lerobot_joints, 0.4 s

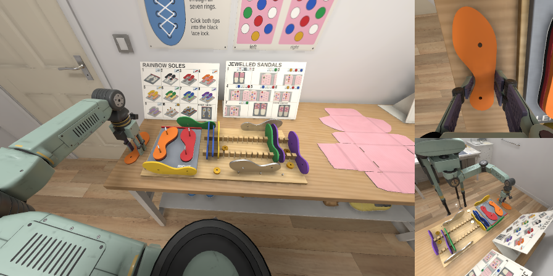R joints -89 102 89 95 78 90 0, 632 347 18, 0 0 -100, -11 -99 0, 43. Torso joints 584. Base. Head 3 45. Camera 237 4 496, 71 4 -71, 5 -100 0
{"j1.pos": -88.6, "j2.pos": 102.2, "j3.pos": 89.4, "j4.pos": 94.6, "j5.pos": 77.7, "j6.pos": 89.7, "j7.pos": 0.2, "grip.pos": 36, "t1.pos": 583.6, "forward.pos": 0.0, "left.pos": 0.0, "turn_left.pos": 0.0, "pan.pos": 2.9, "tilt.pos": 45.0}

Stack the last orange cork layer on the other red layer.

{"j1.pos": -88.6, "j2.pos": 102.2, "j3.pos": 89.4, "j4.pos": 94.5, "j5.pos": 77.8, "j6.pos": 89.6, "j7.pos": 0.4, "grip.pos": 28, "t1.pos": 583.5, "forward.pos": -0.1, "left.pos": 0.2, "turn_left.pos": 0.0, "pan.pos": 2.9, "tilt.pos": 45.0}
